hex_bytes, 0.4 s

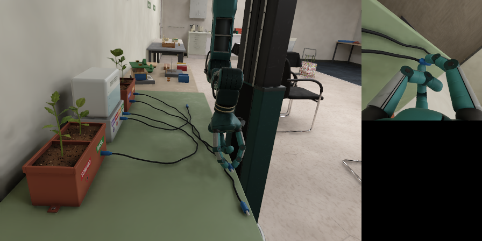R 157 384 644, 11 86 -51, 19 -52 -84, 22, tips 0 29 107, 14 8 154, -10 6 153. Base. Camera 434, 2 37 93, 100 -5 0

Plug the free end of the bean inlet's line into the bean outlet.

6EE74C6F57806FB997F35800800800800800800800800800800800800
